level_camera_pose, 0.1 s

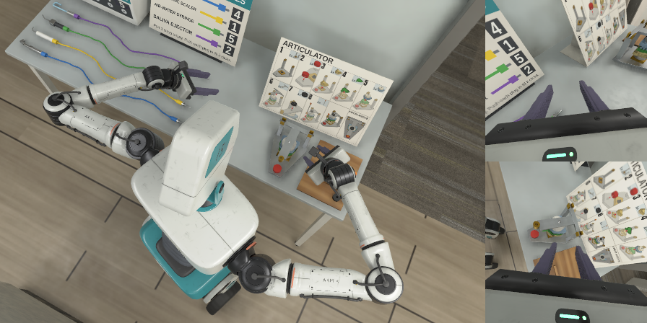R 302 1242 510, -9 81 58, 76 -32 56, 48. L -58 1299 814, 69 64 33, 43 0 -90, 68. Base. Camera 1426, 5 93 36, 100 -5 0
R576811378491581558576468556048 L486825453569564533543500410068 B500500500

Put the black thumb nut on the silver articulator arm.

R580816373486587547552466578048
